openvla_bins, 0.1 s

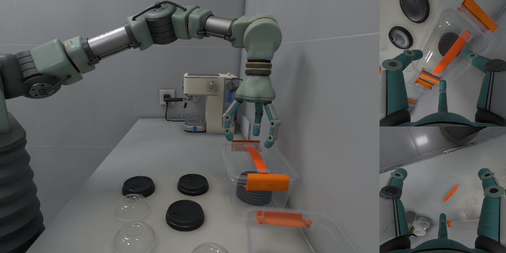R -273 55 218, -2 95 31, 73 -20 66, 142, tips 0 -82 147, 71 41 147, -71 41 147. L 154 24 584, -4 97 24, 48 -20 86, 89, tips 0 52 146, 45 -26 147, -46 -26 146. Camera 1275, 1 -95 -31

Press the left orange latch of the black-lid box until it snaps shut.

128 128 128 128 128 128 255 128 128 128 128 128 128 128 128 128 129 126 139 125 115 125 161 128 128 128 128 128 128 128 128 128
